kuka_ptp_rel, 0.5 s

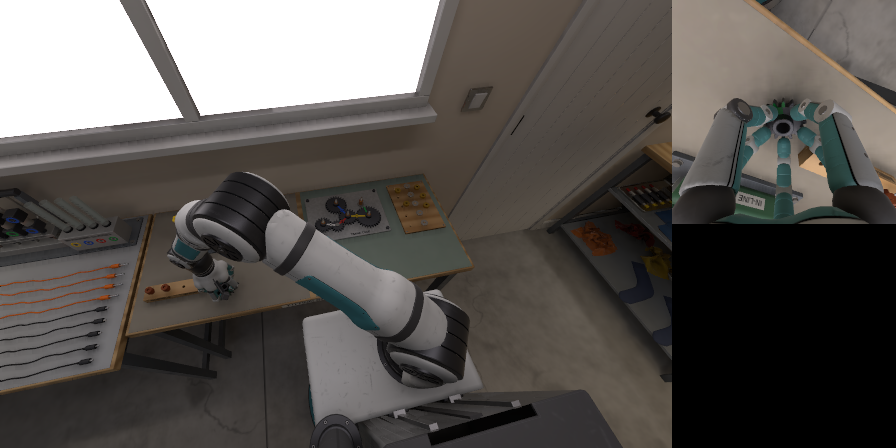R joints -56 53 90 0 37 -11, 391 481 19, 0 0 -100, 39 92 0, 35, tips 0 -26 147, 25 -8 147, 15 21 146, -15 20 147, -24 -8 147. Torso joints 772. Base. Head -12 56. Camera 11 176 854, 55 -12 -83, -21 -98 0

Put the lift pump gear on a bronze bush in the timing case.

PTP_REL {A1 -0.04, A2 0.32, A3 -0.19, A4 -0.01, A5 -0.12, A6 0.05}
GRIP(25.1)
SET_thumb({thumb_x 0.0, thumb_y 4.9, thumb_z 0.0})
SET_index({index_x -5.5, index_y 2.0, index_z -0.3})
SET_middle({middle_x -3.1, middle_y -4.1, middle_z -0.7})
SET_ring({ring_x 4.1, ring_y -4.5, ring_z -0.3})
SET_little({little_x 4.9, little_y 2.2, little_z -0.3})
